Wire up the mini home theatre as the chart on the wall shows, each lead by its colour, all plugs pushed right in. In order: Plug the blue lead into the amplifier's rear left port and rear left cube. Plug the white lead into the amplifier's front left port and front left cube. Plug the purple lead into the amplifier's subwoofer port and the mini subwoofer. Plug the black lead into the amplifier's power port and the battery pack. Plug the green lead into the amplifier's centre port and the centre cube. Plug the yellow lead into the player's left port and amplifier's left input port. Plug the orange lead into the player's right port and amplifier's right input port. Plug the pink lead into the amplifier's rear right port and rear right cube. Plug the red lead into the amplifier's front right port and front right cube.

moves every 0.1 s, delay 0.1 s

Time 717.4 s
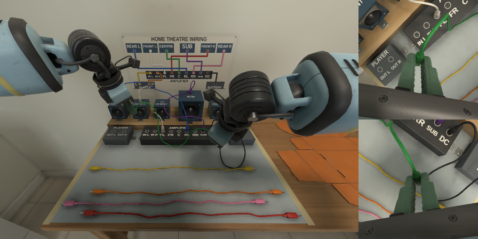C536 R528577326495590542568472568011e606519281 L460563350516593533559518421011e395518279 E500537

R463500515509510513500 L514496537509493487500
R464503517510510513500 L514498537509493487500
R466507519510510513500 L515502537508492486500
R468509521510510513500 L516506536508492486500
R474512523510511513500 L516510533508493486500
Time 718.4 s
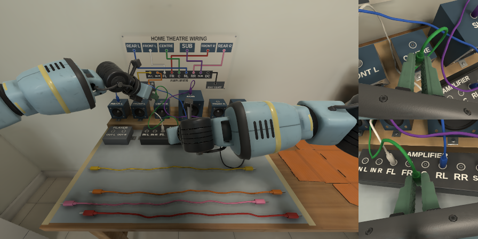C536 R499585345480562576596497528011e586534293 L474568384542562566584502445011e402533288 E500537

R499503503503503504500 L503501502503498496500
R500502500501501501500
R501499500
L500500500500500500500
R500500502 L500500501
R501500511501500500500 L503501509
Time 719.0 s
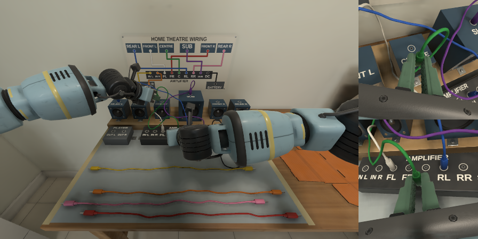C536 R499587347480558579597500524011e585539294 L475569385543557569585500447011e402535288 E500537

R502501520 L506502518501500500500
R502502524501500501500 L507503522
R502503523e497503501 L506502521501500499500
R501504516501500501500e497502501 L504503515
R501504507 L502505507
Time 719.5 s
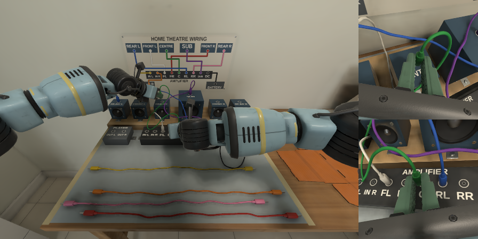C536 R500588356480556580597501524011e584540294 L478570393544557570585500447011e410538291 E500537

R501505502 L500505503
R500506501 L500505500
L500504500
R500501500 L500502500
hold
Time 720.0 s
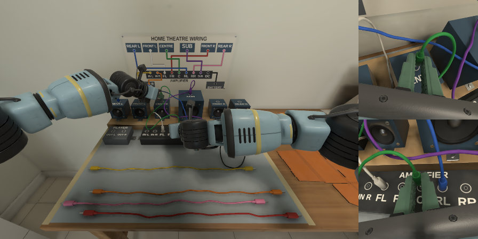C536 R500590358479556580597501524011e584542294 L478572395544556570585500447011e412539292 E500537

hold
R500502500 L500501500
R500504499 L500503501
R500506499 L500505501
R500507500 L501506500
